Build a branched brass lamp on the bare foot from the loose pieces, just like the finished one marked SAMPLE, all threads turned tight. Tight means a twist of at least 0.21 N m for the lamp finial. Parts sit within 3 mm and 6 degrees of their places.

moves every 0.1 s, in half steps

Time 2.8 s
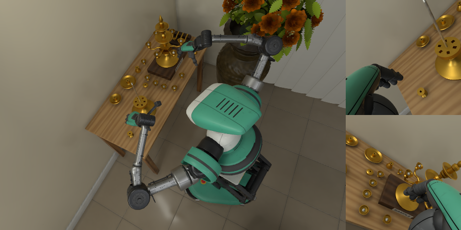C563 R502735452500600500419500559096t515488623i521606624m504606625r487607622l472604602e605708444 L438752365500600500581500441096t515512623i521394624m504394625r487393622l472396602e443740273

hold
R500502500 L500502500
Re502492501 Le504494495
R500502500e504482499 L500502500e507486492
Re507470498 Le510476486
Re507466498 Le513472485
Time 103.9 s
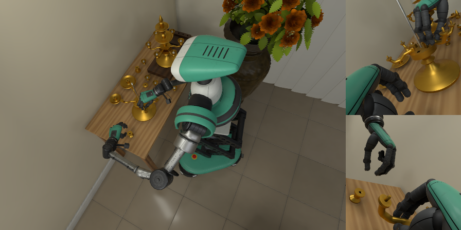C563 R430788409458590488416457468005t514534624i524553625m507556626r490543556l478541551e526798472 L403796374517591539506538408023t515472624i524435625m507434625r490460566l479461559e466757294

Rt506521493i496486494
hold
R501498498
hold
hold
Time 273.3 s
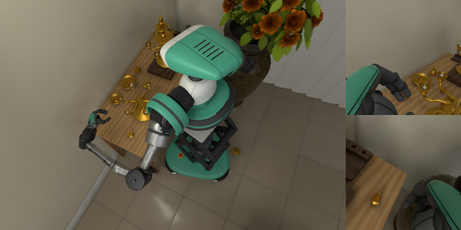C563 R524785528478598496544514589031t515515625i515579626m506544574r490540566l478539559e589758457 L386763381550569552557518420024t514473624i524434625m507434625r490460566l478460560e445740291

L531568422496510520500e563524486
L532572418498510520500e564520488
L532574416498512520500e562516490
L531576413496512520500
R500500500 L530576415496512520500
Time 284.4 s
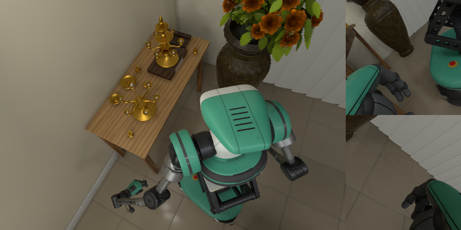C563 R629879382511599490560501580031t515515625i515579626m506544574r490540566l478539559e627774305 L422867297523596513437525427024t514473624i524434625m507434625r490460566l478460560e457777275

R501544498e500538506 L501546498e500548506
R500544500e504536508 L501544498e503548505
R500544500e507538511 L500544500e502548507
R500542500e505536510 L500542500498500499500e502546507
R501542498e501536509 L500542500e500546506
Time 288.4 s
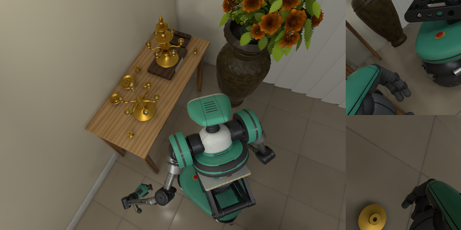C563 R612966398489596473561528574031t515515625i515579626m506544574r490540566l478539559e621846342 L421915298523596513437525427024t514473624i524434625m507434625r490460566l478460560e461832282

R486530512496502505500
R494512506e499506516
hold
hold
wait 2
Rt500504500i503504500m500497499r500497499l501498499
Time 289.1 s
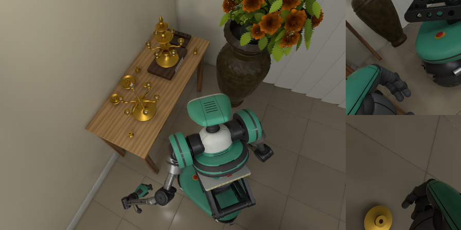C563 R610970400486595472561531573031t515515625i515579626m506544574r490540566l478539559e620848347 L421915298523596513437525427024t514473624i524434625m507434625r490460566l478460560e461832282

Rt498510500i502508500m500499502r500497500l501499501
Rt497508501i502508500m500501504l501499501
Rt498508501i503508500m499501504r500499501l501499502
Rt500509500i503508500m499501504r500499502
Rt501511499i503508499m499502504
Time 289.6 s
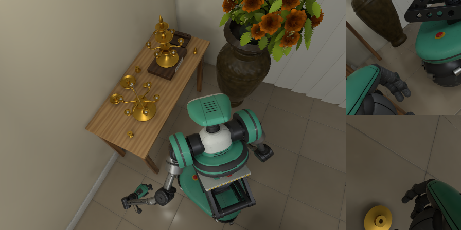C563 R610970400486595472561531573026t513526625i519590626m505543578r490537567l479537561e620848347 L421915298523596513437525427024t514473624i524434625m507434625r490460566l478460560e461832282

Rt502511499i503508499m500502504r500499501l501499502
Rt502511499i502508499m500502504r500499501
Ri501508499m500502504r500499501
Ri501508498m500502504r500499501l501499502
Ri500508498m500502504r500499501
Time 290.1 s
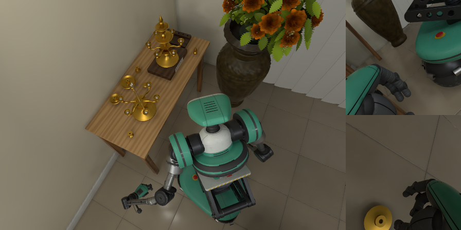C563 R610970400486595472561531573019t515540624i522602624m505546585r490535569l480536563e620848347 L421915298523596513437525427024t514473624i524434625m507434625r490460566l478460560e461832282

Ri500508498m500502504r500499501
Ri500507497m500503504r500499501l501499502
R499508496i501507497m500503504r500499501
R497520491500502500500i501507497m500503504r500499501
R493530487i500502499m500503504r500499501l501500502
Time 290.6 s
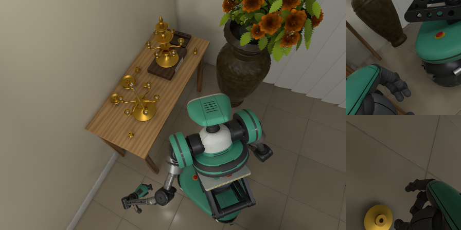C563 R610971400486595472561531573026t515540624i522613620m505550590r491534571l480534565e619849347 L421915298523596513437525427024t514473624i524434625m507434625r490460566l478460560e461832282

R493532487499504502500i500502500m500503504r500499501l501500502
R494532486i500502499m500503504r500499501
R493532487500504500500t500501499i500502499m500504504r500499501l501500502
R493532487500504500500t500500499i500503498m500504504r500499501
R493532487500504500500i500501500m500504504r500499502
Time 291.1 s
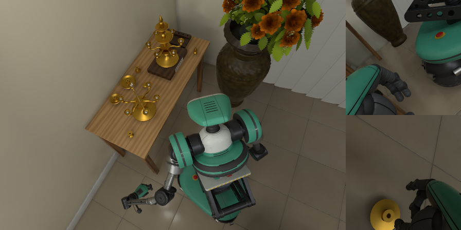C563 R609980396484595472563531571030t515541623i523617619m505555597r491533574l481534567e612853350 L421915298523596513437525427024t514473624i524434625m507434625r490460566l478460560e461832282

R494532486500504500500t500501499m500504504l501499501
R492530485500504500500t500502499m500504504r500499502l501499501e484512524
R495522490i500501499m500504503l501499501e495508524
Rt501501500m500505503r500499502l501500502
Ri500503498m500505503
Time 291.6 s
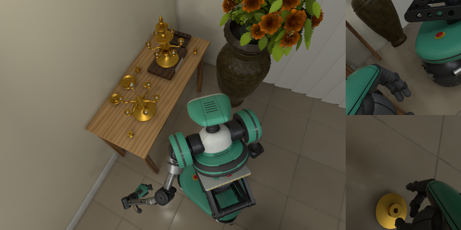C563 R607986394484595472565531569032t515542622i522618619m505561602r491531577l481533569e609856355 L421915298523596513437525427024t514473624i524434625m507434625r490460566l478460560e461832282

Ri500503498m500505503l501500502
Ri500503498m500505503
Rt499498500i501503498m499497501l501500502
Rt499497501i501503498m499497501
Rm500505503
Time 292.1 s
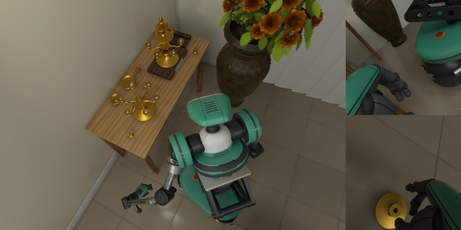C563 R608986393484595472565531569033t516541623i523616620m504564606r491531578l481532571e609856355 L421915298523596513437525427024t514473624i524434625m507434625r490460566l478460560e461832282

Rm500505503l501500501
Ri500503498m500505503
Rt500499500m500506502
Rm500506502
Rm500506502
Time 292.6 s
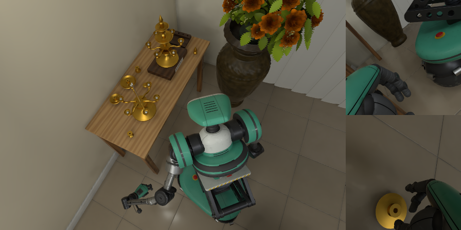C563 R608986393484595472565531569040t515539624i523615620m504573611r491531579l482532571e609856355 L421915298523596513437525427024t514473624i524434625m507434625r490460566l478460560e461832282

Rm500506502
Ri501503498m500506502
Rt500501500m500506502
Ri500503498m500506502
Rm500506501
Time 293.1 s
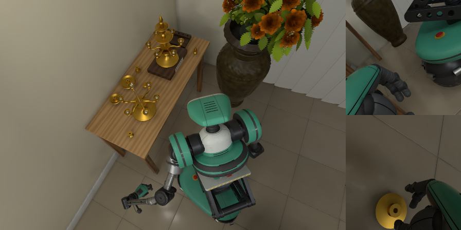C563 R608986393484595472565531569043t515539624i523614621m504581614r491531579l482532571e609856355 L421915298523596513437525427024t514473624i524434625m507434625r490460566l478460560e461832282

Ri500503498m500507501
Rm500507501
Rm500507501
Ri500503498m500507501
Rm500507500
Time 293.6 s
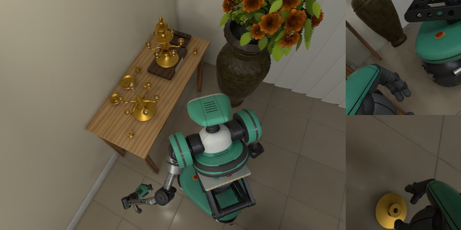C563 R608986393484595472565531569047t515540624i523613621m504592615r491531579l482532571e609856355 L421915298523596513437525427024t514473624i524434625m507434625r490460566l478460560e461832282

Rm500507500
Rm500506500
Ri500503499
Rm500503501
Ri500503499
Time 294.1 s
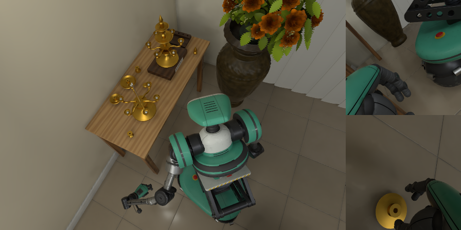C563 R608986393484595472565531569053t515540624i523614621m504601616r491531579l482532571e609856355 L421915298523596513437525427024t514473624i524434625m507434625r490460566l478460560e461832282

Ri500503498m500502501
Ri500503498m500502501
hold
Ri501503499m500502501
Rm500502501
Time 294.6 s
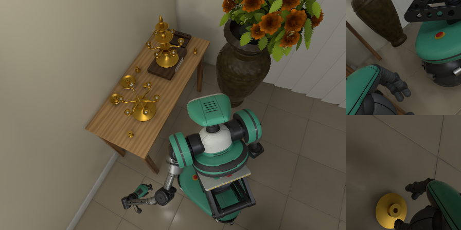C563 R608986393484595472565531569054t515540624i522615620m504604617r491531579l482532571e609856355 L421915298523596513437525427024t514473624i524434625m507434625r490460566l478460560e461832282

Ri501503499m500502501
Ri500503498m500502501
Ri500503498m500502501
Rm500502501
Ri500503498m500503500
Rm500503500
Rm500503500
hold
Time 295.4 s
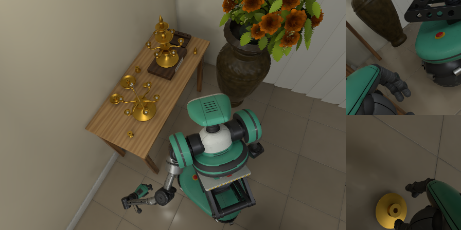C563 R608986393484595472565531569058t515540624i523615620m504610619r491531579l482532571e609856355 L421915298523596513437525427024t514473624i524434625m507434625r490460566l478460560e461832282

Rm500502501
hold
Rm500502500
Rm500503500
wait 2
Rm500502500
Rm500502500
Rm500502500
Rm500502500
Rm500502500
Rm500502500
R500504500m500502500
R501510498500502500500m500502500
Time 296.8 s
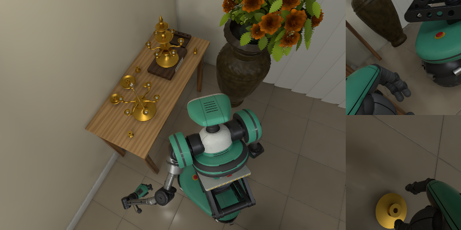C563 R608986393484595472565531569062t515540624i523615620m504619620r491531579l482532571e608856355 L421915298523596513437525427024t514473624i524434625m507434625r490460566l478460560e461832282

R500516500m500502500
R500518500m500502500
R500518500m500502500
R500516500m500502500
R500516500m500502500
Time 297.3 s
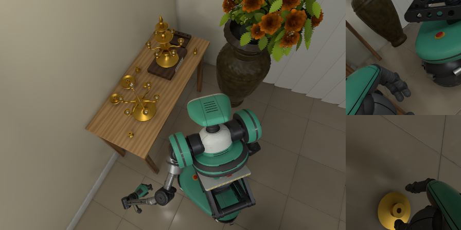C563 R608991393483595472566532569064t515540624i523615620m504623620r491531579l482532571e604858360 L421915298523596513437525427024t514473624i524434625m507434625r490460566l478460560e461832282

R500516500m500502500
R500518500m500502500
R500518500m500503500
R498516499m500503499
R499514502i500503498m500503499
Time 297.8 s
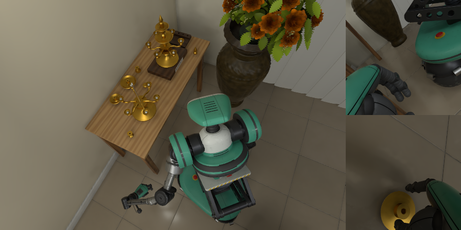C563 R608995393483595472566532568066t515540624i523615620m504627620r491531579l482532571e598860369 L421915298523596513437525427024t514473624i524434625m507434625r490460566l478460560e461832282

R500510500m500503499e472502558
Re482500536
Rm500502500
Rt500499500i501503498m500502499
Rm500502499
Rt500498501i501504498m500502499
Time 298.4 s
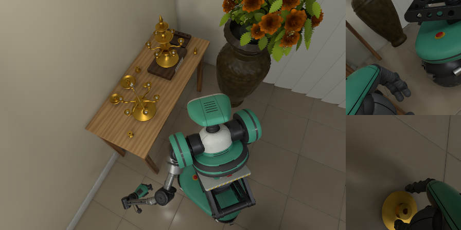C563 R608996393483595472566532568068t515540623i523614621m504631618r491531579l482532571e595860376 L421915298523596513437525427024t514473624i524434625m507434625r490460566l478460560e461832282

Ri500504498
Ri500504498
Ri500504498
Ri500504498
Ri500504498
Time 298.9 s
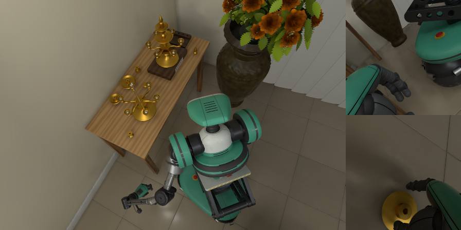C563 R608996393483595472566532568073t515538625i523618618m504633617r491531579l482532571e595860376 L421915298523596513437525427024t514473624i524434625m507434625r490460566l478460560e461832282

Ri500504498
Ri500504498
Rt501511496i498493503m500490505
Rt502511496i499491505
Ri499491505m500490505
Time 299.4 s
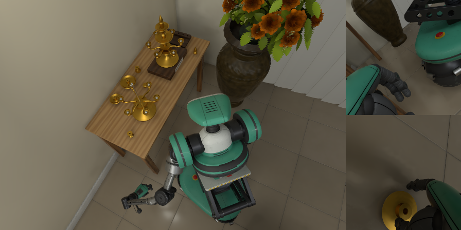C563 R608996393483595472566532568062t516544622i522617619m504626621r491531579l482532571e595860376 L421915298523596513437525427024t514473624i524434625m507434625r490460566l478460560e461832282

Rt502508497i500491504m500490504
Rt502510496i500490504m500490504
Rt502511496i500490504m500490503
Rt501512495i499490503m500490503
Rt501513494m500490502
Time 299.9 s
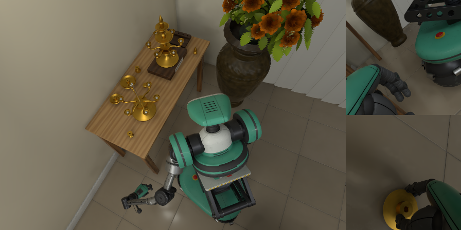C563 R608996393483595472566531568048t518548622i522611622m504611627r491531579l482532571e595860376 L421915298523596513437525427024t514473624i524434625m507434625r490460566l478460560e461832282

Rt501510496m500490502
Rt500507497m500490502
Rt500505497m500490502
hold
hold
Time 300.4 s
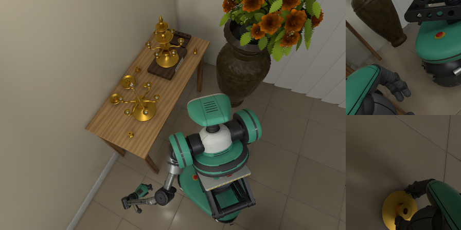C563 R608996393483595472566532568047t517544623i522607623m503606628r491531579l482532571e595860377 L421915298523596513437525427024t514473624i524434625m507434625r490460566l478460560e461832282

hold
hold
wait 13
R497498501e508500480
R500494500e516500461
R502492501
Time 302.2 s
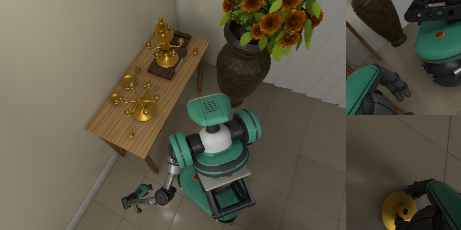C563 R607996393483595472566532568047t517544623i522607623m503605628r491531579l482532571e596860373 L421915298523596513437525427024t514473624i524434625m507434625r490460566l478460560e461832282

R502490501
R500490500
R501490498
R502488501
R502490501
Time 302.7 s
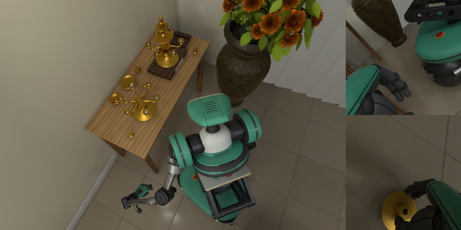C563 R608994393483595472566532568047t517544623i522607623m503605628r491531579l482532571e599859366 L422915298523596513437525427024t514473624i524434625m507434625r490460566l478460560e461832282

R500492500
hold
hold
hold
R505486506
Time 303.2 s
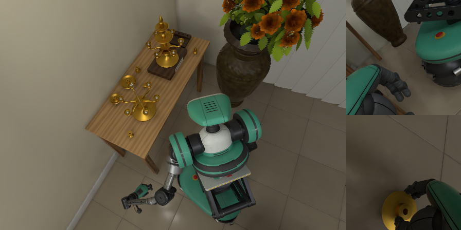C563 R608993393483595472566532568047t517544623i522607623m503605628r491531579l482532571e600859364 L421915298523596513437525427024t514473624i524434625m507434625r490460566l478460560e461832282

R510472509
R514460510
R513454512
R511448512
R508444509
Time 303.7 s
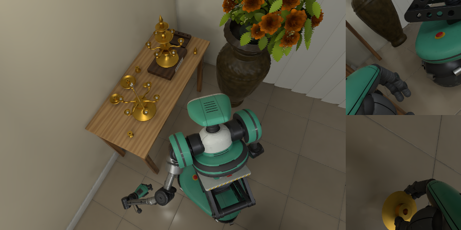C563 R610984396484595472566531569047t517544623i522607623m503605628r491531579l482532571e610855354 L421915298523596513437525427024t514473624i524434625m507434625r490460566l478460560e461832282

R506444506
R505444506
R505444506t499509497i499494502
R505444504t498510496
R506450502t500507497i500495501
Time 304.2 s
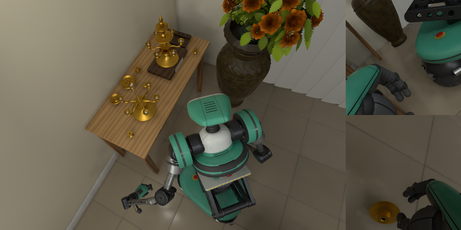C563 R611970397484595472566531569033t516552620i521601625m504600629r491531579l482532571e618848344 L421915298523596513437525427024t514473624i524434625m507434625r490460566l478460560e461832282

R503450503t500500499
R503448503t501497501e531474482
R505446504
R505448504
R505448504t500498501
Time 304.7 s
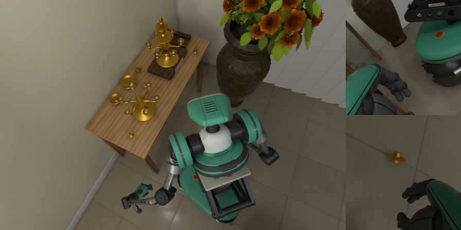C563 R612957398484595472565531569033t517551620i521598625m504599629r491531579l482532571e625841339 L421915298523596513437525427024t514473624i524434625m507434625r490460566l478460560e461832282

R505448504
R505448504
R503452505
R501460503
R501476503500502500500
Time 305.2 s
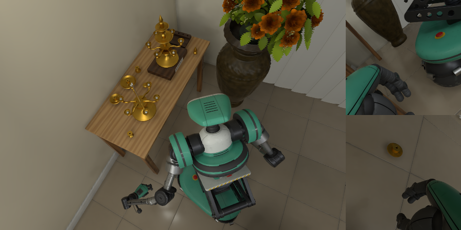C563 R612944399483595472565531569034t517550620i521598625m504599629r491531579l482532571e630835335 L421915298523596513437525427024t514473624i524434625m507434625r490460566l478460560e461832282

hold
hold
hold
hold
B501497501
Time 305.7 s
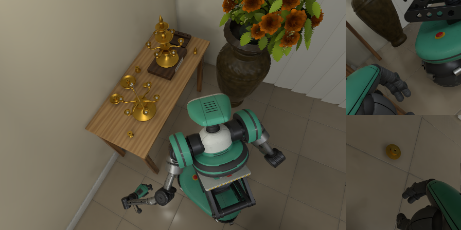C563 R612943399483595472566532568034t517550620i521598625m504599629r491531579l482532571e630834335 L422915298523596513437525427024t514473624i524434625m507434625r490460566l478460560e461832282

B504489504
B509478508
B514467512
B518456515
B522448518
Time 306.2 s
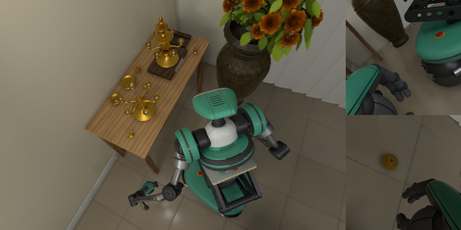C563 R622943412484595472563531571034t517550620i521598625m504599629r491531579l482532571e640834346 L434915304523596514440525424024t514473624i524434625m507434625r490460566l478460560e472832288

B525441521
B527438523
B528435524
B527436523
B526439522
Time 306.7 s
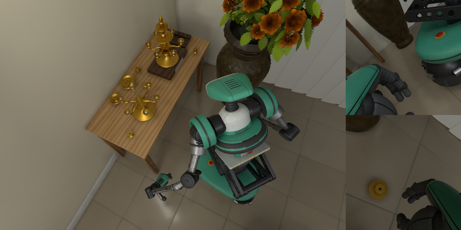C563 R639943441486595471558532575034t517550620i521598625m504599629r491531579l482532571e662834376 L461915319521596516446525420024t514473624i524434625m507434625r490460566l478460560e499832305

B523445520
B520453517
B516463513
B511474509
B506485505
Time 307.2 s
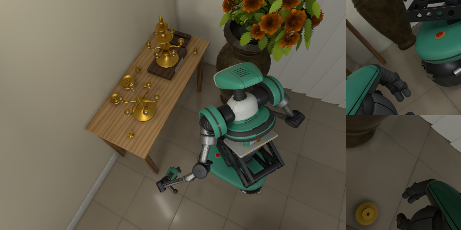C563 R648944460488595470554532578034t517550620i521598625m504599629r491531579l482532571e676834398 L476915329520596517450525417024t514473624i524434625m507434625r490460566l478460560e517832319

hold
hold
hold
hold
Rt500498501i500499500m500502499
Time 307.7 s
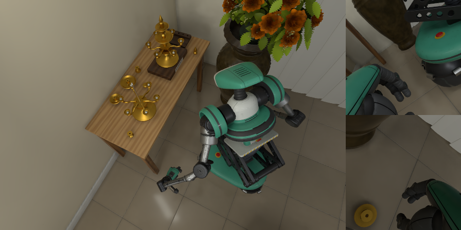C563 R649943460488595470554532578034t517550620i521598625m504599629r491531579l482532571e677834400 L477915329521596517450525417024t514473624i524434625m507434625r490460566l478460560e518832319

Rt500487503i500495500m500497499
hold
Rt500488502i500495500m500495500
Rt499488502i500495500m500496499
Rt499490501i500495500
